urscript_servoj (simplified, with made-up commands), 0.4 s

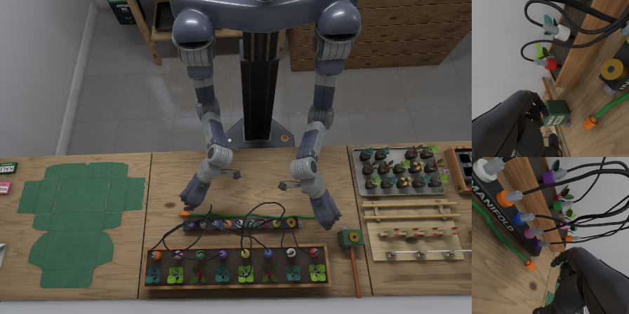R joints 3 11 -15 102 -41 -86 6, 470 -287 96, -12 -58 -81, 98 -21 1, 54, tips 15 -1 124, 15 94 126, 6 44 74, -10 40 66, -21 39 59. L joints 2 24 -24 89 -33 -83 8, 551 221 103, 0 57 -82, -100 -4 -2, 19, tips 17 -23 107, 17 -71 108, 6 -43 74, -10 -40 66, -22 -39 59. Torso joints 658. Base. Camera 734 -61 1143, -37 -4 -93, 2 100 -5
right: servoj([0.0531, 0.1877, -0.2673, 1.7798, -0.7078, -1.4931, 0.0990])
right: rq_move(111)
right: set_thumb([0.015, -0.001, 0.124])
right: set_index([0.015, 0.094, 0.126])
right: set_middle([0.006, 0.044, 0.074])
right: set_ring([-0.010, 0.040, 0.066])
right: set_little([-0.021, 0.039, 0.059])
left: servoj([0.0397, 0.4195, -0.4123, 1.5486, -0.5683, -1.4568, 0.1395])
left: rq_move(205)
left: set_thumb([0.017, -0.023, 0.107])
left: set_index([0.017, -0.071, 0.108])
left: set_middle([0.006, -0.043, 0.074])
left: set_ring([-0.010, -0.040, 0.066])
left: set_little([-0.022, -0.039, 0.059])
set_torso([0.658])
set_base([0.000, 0.000, 0.0000])

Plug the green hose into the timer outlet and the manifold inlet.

right: servoj([0.1081, 0.1958, -0.2628, 1.6964, -0.7415, -1.3689, -0.1116])
right: rq_move(109)
right: set_middle([0.006, 0.043, 0.074])
right: set_ring([-0.010, 0.040, 0.065])
right: set_little([-0.021, 0.039, 0.060])
left: servoj([0.0322, 0.4019, -0.4748, 1.4854, -0.6682, -1.4459, 0.0422])
left: rq_move(204)
left: set_thumb([0.016, -0.023, 0.107])
left: set_index([0.017, -0.070, 0.108])
left: set_middle([0.006, -0.043, 0.075])
left: set_little([-0.021, -0.039, 0.058])
set_base([0.000, 0.000, 0.0001])
